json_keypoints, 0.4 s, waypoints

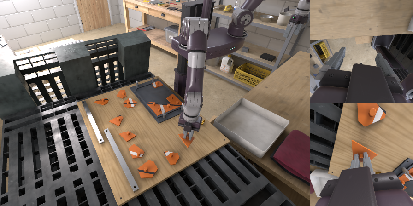R 474 -452 974, 2 0 -100, -77 -64 -1, 15. L 219 508 1206, 0 0 -100, 0 -100 0, 94. Base. Camera 918 -840 1672, -68 33 -65, 45 89 -1
{"right": {"points": [471.5, -451.4, 1093.6, 487.2, -440.5, 973.8, 460.5, -462.7, 973.4]}, "left": {"points": [219.5, 507.4, 1326.0, 219.3, 450.7, 1205.8, 219.2, 564.7, 1206.1]}, "base": [0.0, 0.0, 0.000]}

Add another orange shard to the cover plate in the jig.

{"right": {"points": [368.0, -447.5, 1123.1, 378.2, -443.5, 1003.2, 359.5, -451.1, 1003.1]}, "left": {"points": [219.0, 507.3, 1326.1, 219.0, 450.5, 1206.1, 218.9, 564.5, 1206.2]}, "base": [0.0, -0.2, 0.001]}
